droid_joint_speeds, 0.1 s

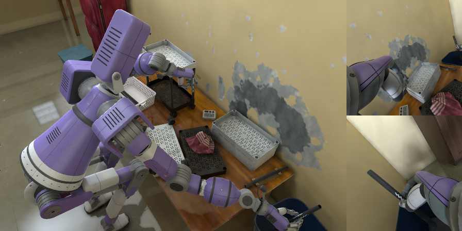R joints 70 24 46 52 -46 -16 130, 594 -734 99, 87 -39 -30, -43 -90 -7, 10, tips 15 33 124, 19 58 125, 5 57 125, -13 55 122. L joints 111 28 -53 122 46 -75 45, 591 -53 341, 19 -31 -93, -78 53 -34, 0, tips 21 -44 81, 17 -48 124, 6 -43 75, -10 -40 66. Torso joints 22. Base. Camera -82 -837 1164, 41 59 -69, 80 -60 -3

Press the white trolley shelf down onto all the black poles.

[0.00, 0.00, 0.00, 0.00, 0.00, 0.00, 0.00, 1.00, 0.001, -0.081, 0.025, -0.003, 0.051, 0.020, 0.000, 0.025, 0.010, 0.000, 0.016, 0.005, 0.00, 0.00, 0.00, 0.00, 0.00, 0.00, 0.00, 1.00, 0.000, 0.000, 0.000, 0.000, 0.000, 0.000, 0.000, 0.000, 0.000, 0.000, 0.000, 0.000, 0.000, 0.000, 0.000, 0.00]
